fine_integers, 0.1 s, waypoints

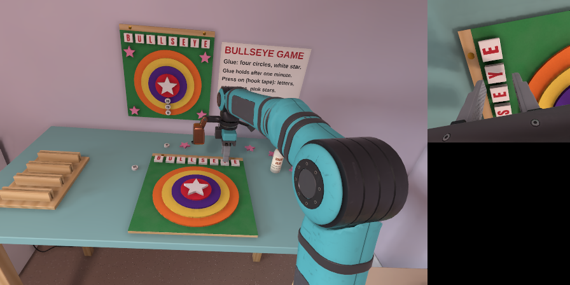R 665 313 57, 0 0 -100, -94 -33 0, 41. Camera -145 188 600, 84 18 -52, 25 -96 8
66531,31257,5691,25621,-18139,4,4085

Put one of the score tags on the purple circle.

62084,41343,6084,26219,-17241,-18,4385
